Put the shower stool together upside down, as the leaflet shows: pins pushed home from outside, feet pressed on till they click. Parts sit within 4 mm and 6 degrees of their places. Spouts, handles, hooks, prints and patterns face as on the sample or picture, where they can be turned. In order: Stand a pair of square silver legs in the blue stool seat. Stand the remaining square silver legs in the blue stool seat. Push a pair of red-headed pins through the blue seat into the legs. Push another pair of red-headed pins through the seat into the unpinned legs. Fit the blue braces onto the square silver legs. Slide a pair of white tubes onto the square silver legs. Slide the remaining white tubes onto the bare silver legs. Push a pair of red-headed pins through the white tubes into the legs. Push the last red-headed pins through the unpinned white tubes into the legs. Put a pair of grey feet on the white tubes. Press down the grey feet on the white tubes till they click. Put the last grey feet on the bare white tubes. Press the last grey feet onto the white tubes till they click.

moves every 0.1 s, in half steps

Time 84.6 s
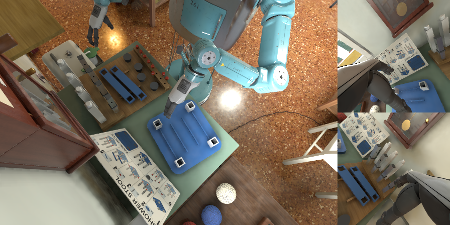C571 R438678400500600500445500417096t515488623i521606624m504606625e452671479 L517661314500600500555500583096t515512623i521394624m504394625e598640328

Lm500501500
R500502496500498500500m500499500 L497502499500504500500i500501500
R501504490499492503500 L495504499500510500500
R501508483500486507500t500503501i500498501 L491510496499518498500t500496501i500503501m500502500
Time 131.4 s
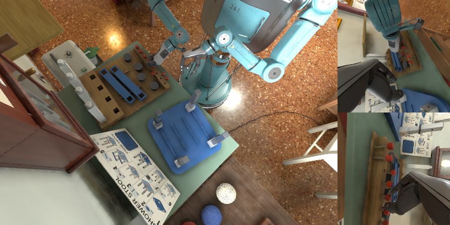C571 R489722397435571528460500408017t515525625i515569625m506544575e491670466 L535693364488579441596494472016t515475625i516432626m506456574e626677361

hold
R500504500
hold
Rt500506500i500495500
hold
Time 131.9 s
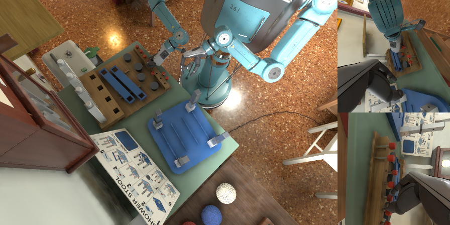C571 R489723397435571528460500408013t515527625i515567626m506544575e491670466 L535693364487579441596494472016t515475625i516432626m506456574e626677361

Rt500506500i500495500
Rt500505500i501494500
Rt500505500i501495500
Rt500505500i501494500
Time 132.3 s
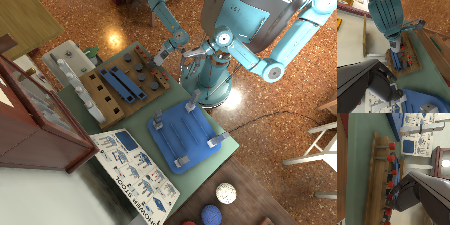C571 R489723397435571528460500408005t515532625i516562626m506544575e491670466 L535693364487579441596494472016t515475625i516432626m506456574e626677361

Rt500503499i500497499
Rt501507497i501492497m500500498
Rt501512495i502488495m500500497
Rt501513496i502487496m500500497
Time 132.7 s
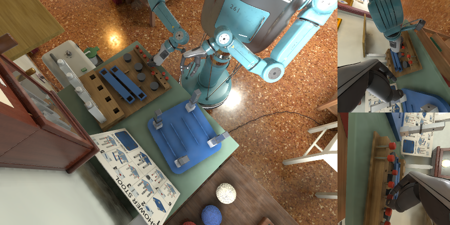C571 R489723397435571528460500408004t515533624i516560625m506544572e491670466 L535693364487579441596494472016t515475625i516432626m506456574e626677361

Rt501513496m500500497
Rm500500497
Rm500500497
Rm500500497
hold
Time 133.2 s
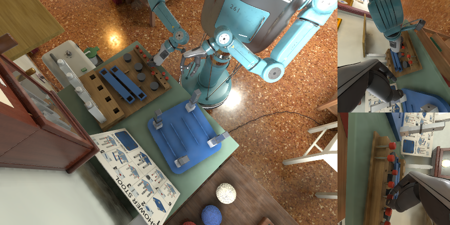C571 R489723397435571528460500408004t515534624i516560625m506544568e491670466 L535693364487579441596494472016t515475625i516432626m506456574e626677361

R500496500m500500497
R500480500
R500460500498500501500m500500497 L499502498
R497442495496496502500 L497510493497498499500
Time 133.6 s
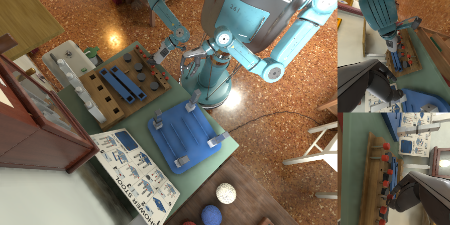C571 R489717397435571527461499408004t515534624i516560625m507544565e490669466 L535693363488579440596494472016t515475625i516432626m506456574e626677361

R497432484495490503500m500501497 L495522485496498500500
R494442456494488505500 L493536477494498501500
R494462432493488508500 L493546472492498502500
R498476432494492510500 L494542474493498503500
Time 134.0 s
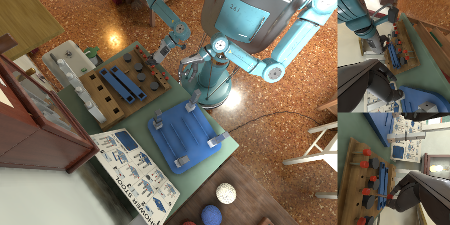C571 R487707387430569518469493405004t515534624i516560625m507545563e488667463 L533701358488576436596493474016t515475625i516432626m506456574e628678362

R504482454e504504462 L497532479
R505490478497498504500 L500516491499502503500
hold
L500500500
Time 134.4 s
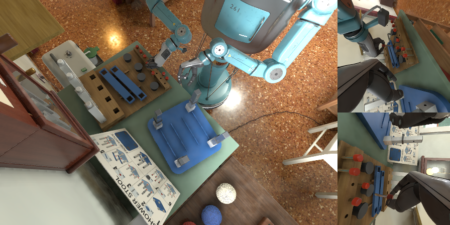C571 R488705382428568516470491405004t515534624i516560625m507545563e489667458 L533704357487575436596494473016t515475625i516432626m506456574e630679362

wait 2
L500500500
B500499499
B499491489
B498478472
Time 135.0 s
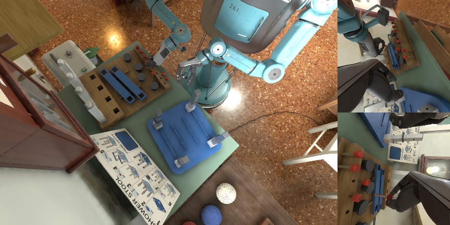C571 R485705386428567518468491406004t515534624i516560625m507545563e488667460 L530704359485576436596495471016t515475625i516432626m506456574e628679362

B496465456
B494459448
B495461451
B496471463
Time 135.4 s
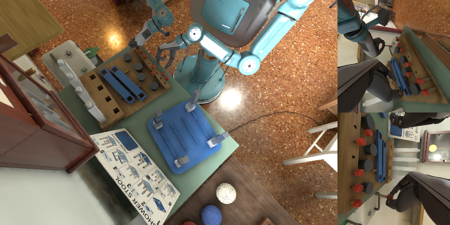C571 R463705416432568528454491411004t515534624i516560625m507545563e478667487 L503704383476575439590494458016t515475625i516432626m506456574e603679370

B498486482
hold
hold
hold
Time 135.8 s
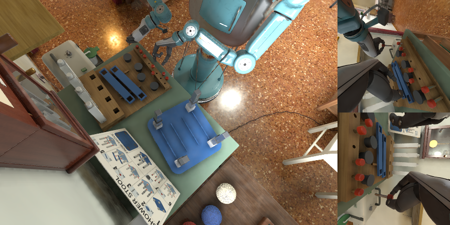C571 R462705419432568529453491412004t515534624i516560625m507545563e477667493 L502704385475575439590494456016t515475625i516432626m506456574e597679373

hold
hold
hold
R505498496503496498500 L490514500498498501500
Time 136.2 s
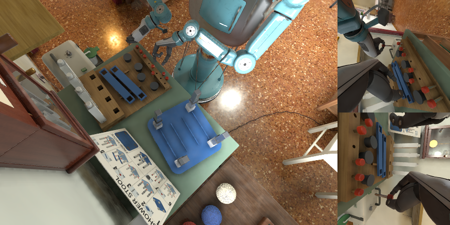C571 R462705419432568529453491412004t515534624i516560625m507545563e477667493 L501704385475575439590495456016t515475625i516432626m506456574e598679373

R509494496506494495500 L476530505497498502500
R511492504508492494500 L466544515496496508500
R511492512510490493500 L465548523496494511500
R507494517508492494500 L475542531496496511500
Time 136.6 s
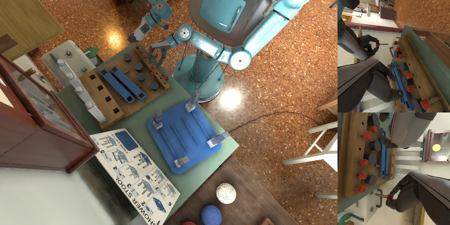C571 R464704420433569529458498409004t515534624i516560625m507545563e476666494 L495712388474573437591497459016t515475625i516432626m506456574e595681379

R502496513506496495500 L487528529496498508500e493506520
R500498507 L496514518
hold
R500500500
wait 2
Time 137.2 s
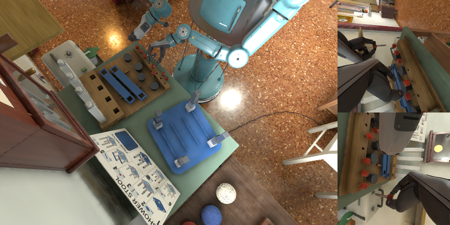C571 R464703422434569530460501409004t515534624i516560625m507545563e475664495 L494715392472571435592500460016t515475625i516432626m506456574e594682382

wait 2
R502500499 L502500499
hold
L502500499
hold
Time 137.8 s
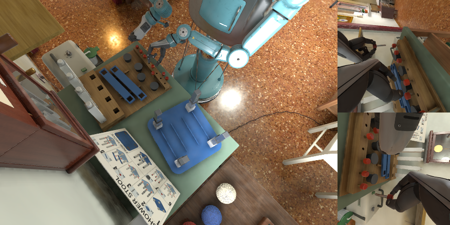C571 R465703421434569530460501409004t515534624i516560625m507545563e475665495 L494715391472571435592500460016t515475625i516432626m506456574e594682382

hold
L500510500e498498497
L498520501e498496494
L498526501e498496494
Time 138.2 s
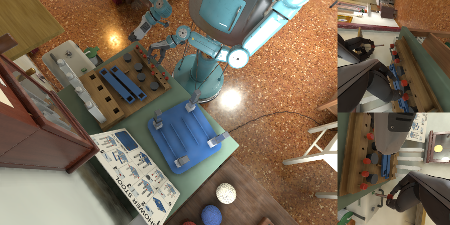C571 R465703421434569530460501409004t515534624i516560625m507545563e475665495 L494718392472571435592500460016t515475625i516432626m506456574e594681381

L500526500e498496497
Rt502512496i502487495 L500524500e500498500
L500520500
R500502500 L500512500
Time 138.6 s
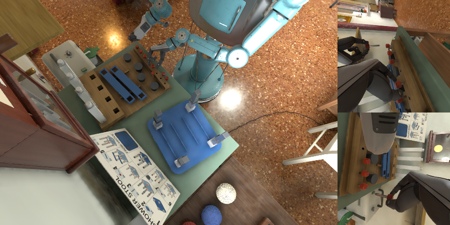C571 R465703421434569530460501409004t516533624i516560625m507545563e475665495 L494723392472571435592500460016t515475625i516432626m506456574e594681381

hold
hold
L500500500t500497500i500503500
Lt500495500i500505500
Lt500495500i500505500
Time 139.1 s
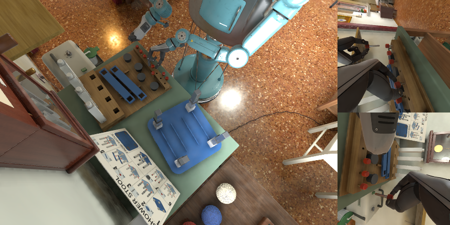C571 R465703421434569530460501409004t516533624i516560625m507545563e475665495 L494723392472571435592500460011t515472625i516435626m506456574e594681381

Lt500495500i500505500
Lt500495500i500506500
Lt500495500i500506500
Lt500499500i500502500
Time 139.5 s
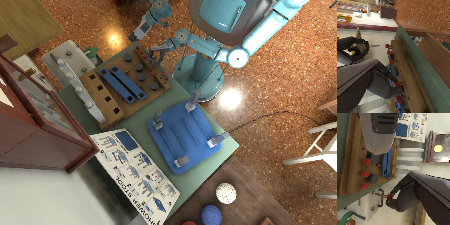C571 R465703421434569530460501409004t516533624i516560625m507545563e475665495 L494723392472571435592500460005t515468625i516439626m506456574e594681381

Lt500495498i501506498m500500499
Lt501490496i502510496m500500497
Lt501486495i502513495
Lm500500497
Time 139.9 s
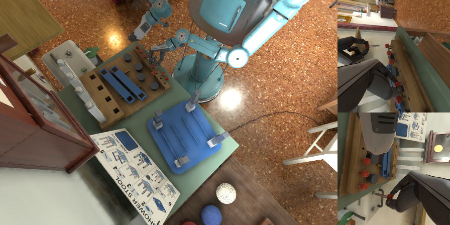C571 R465703421434569530460501409004t516533624i516560625m507545563e475665495 L494723392472571435592500460004t516467624i516440625m506456572e594681381

Lm500500497
Li502513496m500500497
Lm500500497
hold
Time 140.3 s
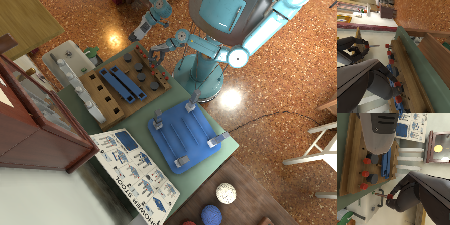C571 R465703421434569530460501409004t516533624i516560625m507545563e475665495 L494723392472571435592500460004t516467624i516440626m506456568e594681381

Lm500500497
L500490500
L500472500
R502498499499502498500 L500454500504500502500i502513495m500500497
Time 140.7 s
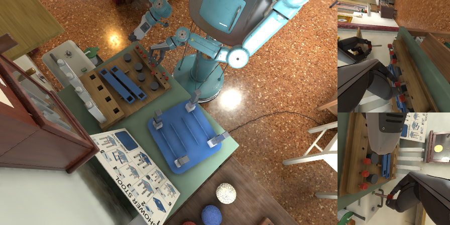C571 R465703421434569530459501409004t516533624i516560625m507545563e475665495 L494719392472571435592500460004t516467624i516440626m507456566e593681380

R502494493495502494500 L500446497510498503500
R504490485491504487500 L506446491516496505500
R506486478486508481500 L515448479526492508500
R510488473482510476500 L523448468533490511500
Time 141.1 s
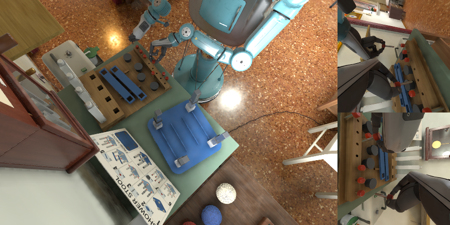C571 R466701418444578527455499410004t516533624i516560625m507545563e475665494 L496708389470578445593510464004t516467624i516440625m507456563e596680376

R510490470481510474500 L534448455536490511500
R510494473479510475500 L540446446536490511500e552492449
R508498474478510474500 L544446438536488508500
R509502476480510473500 L546444431535486507500
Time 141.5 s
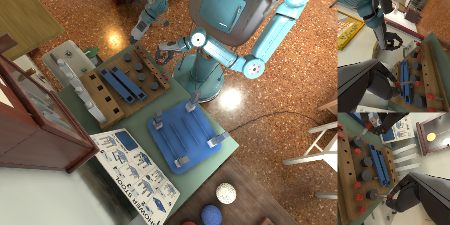C571 R469701412461591518448495415004t516533624i516560625m507545563e475666493 L504697378468588465594525477004t516467624i516440625m507456563e606678366

R509504476480510473500 L548446427536486506500
R508504474478510474500 L545448427536486506500
R508506474478508474500e502502506 L540450426535486504500
R508508477479508475500 L533454433534486502500
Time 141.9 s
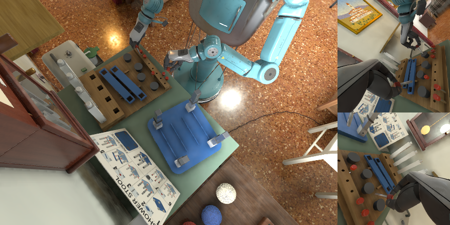C571 R471702406481598506442493419004t516533624i516560625m507545563e476667493 L513686364467593485595532494004t516467624i516440625m507456563e617674357

R505508479481506477500 L524460442531486502500
R505506484484506482500 L517470455526488501500
R502504489488504487500 L509478468518490501500
R500502493491502492500 L504488482510494500500
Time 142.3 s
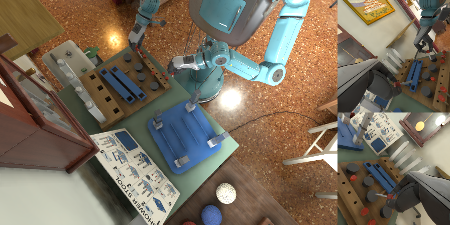C571 R472703402493600496438492422004t516533624i516560625m507545563e477668495 L516680356467594498594533507004t516467624i516440625m507456563e621671354

L500496493504498499500
hold
Rt500512497i502488496
hold
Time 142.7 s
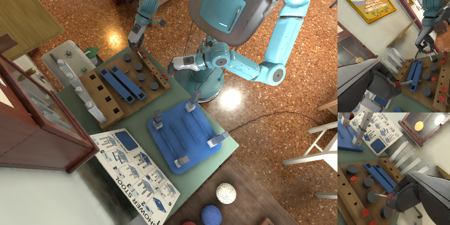C571 R472704402494600495438492422004t516533624i516560625m507545563e477668496 L516680355467595499594533507004t516467624i516440625m507456563e621671353

hold
hold
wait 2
L501502502
hold
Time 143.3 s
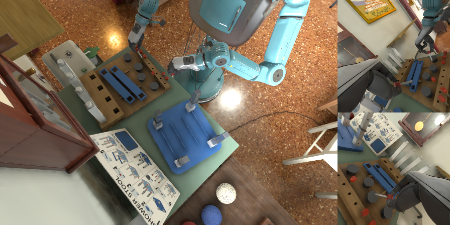C571 R472704402494600495438492422004t515533624i516560625m507545563e477668496 L516680356467595499594533507004t516467624i516440625m507456563e621671353

L500500500
hold
B500501500
B503506498
B508514496
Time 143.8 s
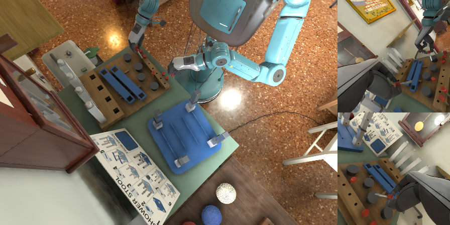C571 R473703401494600494437492423004t515533624i516560625m507545563e478668495 L516680355467595499594532507004t516467624i516440625m507456563e621671352

B514524492
R502500496 B519533489
Rt502513496 B524541487
B527548485
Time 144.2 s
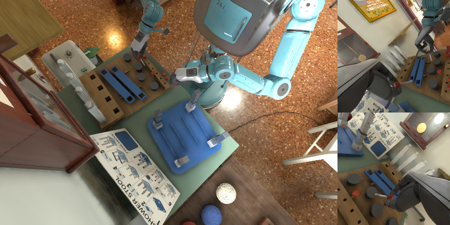C571 R477703389493600495435492425004t515533624i516560625m507545563e484668484 L519680340467595500595532504004t516467624i516440625m507456563e623671337

B530553483
B532555482
B533556481
R500500500502500499500 B532556481
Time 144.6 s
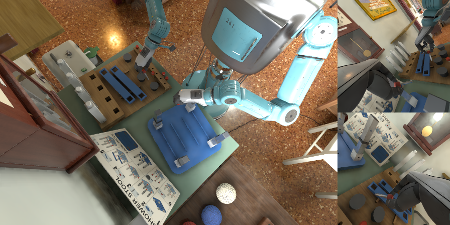C571 R483704369493600495431492428004t516533624i516560625m507545563e495668464 L522680318468595502595532498004t516467624i516440625m507456563e626671309

R500500500 Lt500488497m500499499 B531553482
B528549484
B525543486
B520536489
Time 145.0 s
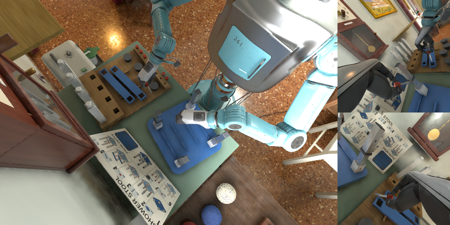C571 R487703351493600496427493432004t516533624i516560625m507545563e504668445 L524680299468595504594533494004t515467624i516441625m507455562e627671284

B515527491
B510518494
B505508497
hold
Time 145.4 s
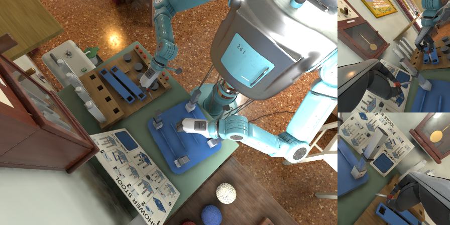C571 R488703346493600497426493433004t516533624i516560625m507545563e508668437 L524680293468595505594533492004t515467624i516441625m507455562e627671274

hold
hold
hold
hold
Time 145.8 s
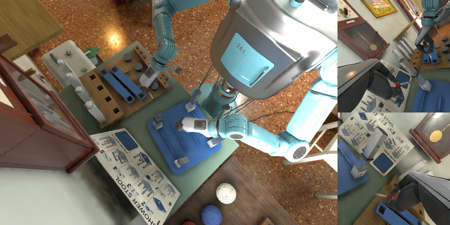C571 R488703346493600496426493433004t516533624i516560625m507545563e507668437 L524680293468595504594533492004t515467624i516441625m507455562e627671275

hold
R501504496496500496500 L514510494504498499500
R500510489491502492500t501517494i502484494 L528520486511496497500t502483495i503517494
R501518482489504486500t502518494i503484494 L544534473520494494500t502482494
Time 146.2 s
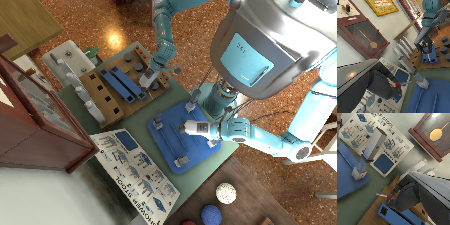C571 R489705344497600492425493434004t515533624i516560625m507545563e508668438 L528683291469595509595532496004t515467624i516441625m507455562e631671274

R503522477486506483500i503483494 L555544461525492494500i503518493
R501524476482506482500 L560556447530490493500
R501526476479506479500 L562560437530488493500
R501528476479506479500 L555562430530486493500
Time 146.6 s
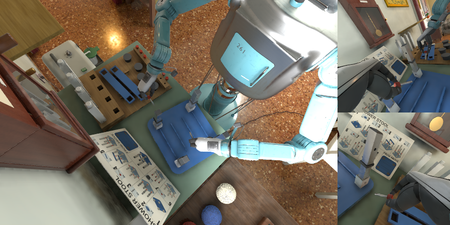C571 R489710339511597479422496438004t516534624i516560625m507545563e510671437 L541695281472592526596526509004t515467624i516441625m507455562e646672273

R501530476477506480500 L546564425530484493500
R500530477477508480500 L538566419531484494500
R500530480477508480500 L529566416531484494500
R498530482476510482500 L516566418531482494500
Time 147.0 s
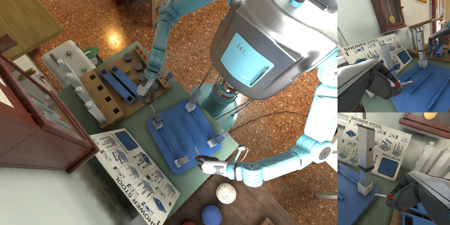C571 R490716334523590463418497443004t516534624i516560625m507545563e514675437 L548708264472586543595518526004t515467624i516441625m507455562e652672274

R500532483476510482500 L504564419528480494500
R500532483474510480500 L490562425528478494500
R498532484476508482500 L478558431528478494500
R500532489477508483500 L466552444525480494500
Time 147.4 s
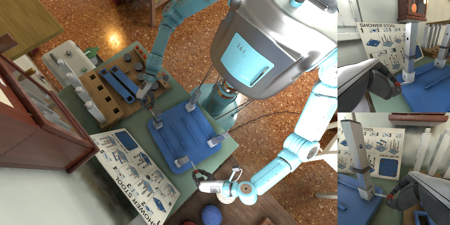C571 R490722329532578446414499448004t516534624i516560625m507545563e519679437 L545720250467576556590507542004t515467624i516441625m507455562e640674275

R500528492479510487500 L460544455521480496500
R500522494484508490500 L464534471516484496500
R500514494490504493500 L474522483510490496500
R500506497494502497500 L486512492
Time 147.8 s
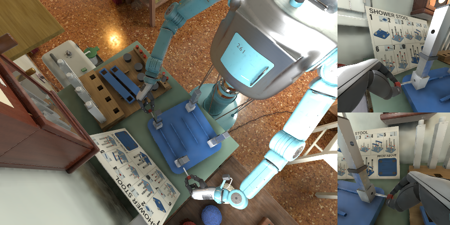C571 R490726328534570437412500452004t516534624i516560625m507545563e522681437 L538726245464570561586500550004t515467624i516441625m507455562e623670275

R500502500
L501500499499498499500
hold
hold
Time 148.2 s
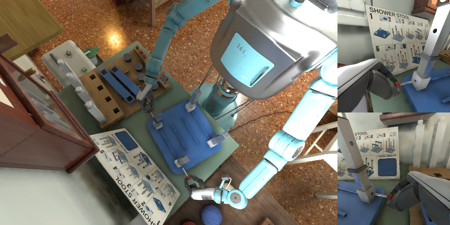C571 R490726328534570437412500453004t516534624i516560625m507545563e522682437 L538726245464571561586500551004t515467624i516441625m507455562e623669275

hold
R503500494 L497502506501502501500
R508500489 L493502510
R508500486 L490500513
R508500486 L492500514
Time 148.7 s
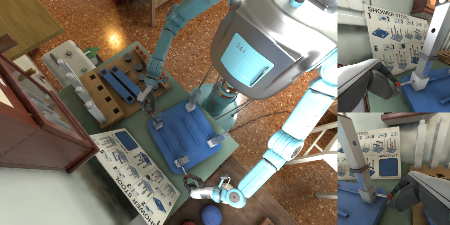C571 R492726326534570437412500453004t516534624i516560625m507545563e523683435 L537726246464570562586500550004t515467624i516441625m507455562e622670276

R507500487 L494500514
R507500487 L493500513
hold
hold
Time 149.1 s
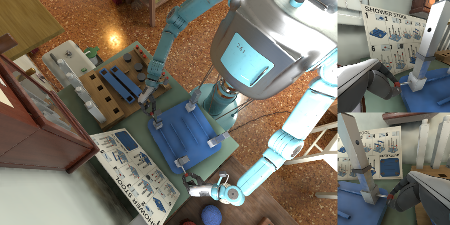C571 R492726324533570437412500453004t514534624i516560625m507545563e524684434 L536726248464570561586500551004t514467624i516441625m507455562e623671276

hold
R507500496t505527489i505474488m500500501 L499500507t505473489i505527488m500500501
R510500496t506536482i507465480 L499500510t506464482i507535480
R510500493 L497500511500502500500i508536479
